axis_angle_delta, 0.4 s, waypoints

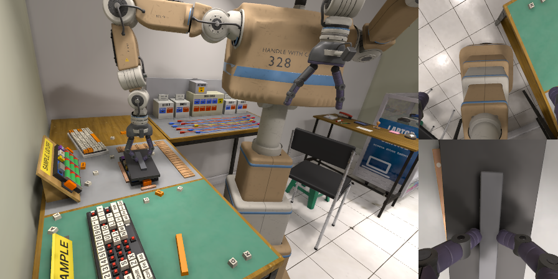R 50 -524 62, 0 0 -100, -35 94 0, 15, tips 0 -15 146, 0 16 146. L 283 -26 380, 0 0 -100, 0 -100 0, 126, tips 0 75 146, 0 -74 147. Base. Camera 827 -379 482, -91 14 -38, 10 99 11

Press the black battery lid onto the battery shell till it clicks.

right position: -1.6 -1.3 -0.8; rotation: 0.00 -0.11 0.99 4.0; gripper: 0.0; thumb: 0.0 2.4 -1.2; index: 0.0 -3.6 -2.1
left position: 0.0 0.0 0.0
base: 0.0 0.0 0.0
